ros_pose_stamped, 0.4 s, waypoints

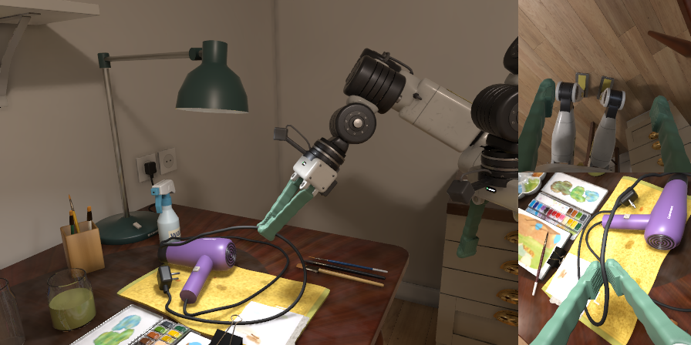R 776 -240 143, 67 -3 -75, -11 -99 -7, 3. L 458 -28 115, -9 0 -100, 0 -100 0, 124. Camera 946 408 441, -23 -94 -27, -97 25 -4
right_pose: {position: {x: 0.7756, y: -0.2398, z: 0.1425}, orientation: {x: -0.932, y: 0.066, z: -0.356, w: 0.011}}
right_gripper: {position: 0.0032}
left_pose: {position: {x: 0.4576, y: -0.0275, z: 0.1149}, orientation: {x: 0.999, y: 0.001, z: -0.044, w: 0.001}}
left_gripper: {position: 0.1240}

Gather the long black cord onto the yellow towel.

right_pose: {position: {x: 0.8416, y: -0.2460, z: 0.0574}, orientation: {x: -0.930, y: 0.084, z: -0.355, w: 0.034}}
right_gripper: {position: 0.0000}
left_pose: {position: {x: 0.4575, y: -0.0278, z: 0.1149}, orientation: {x: 0.999, y: 0.001, z: -0.045, w: 0.001}}
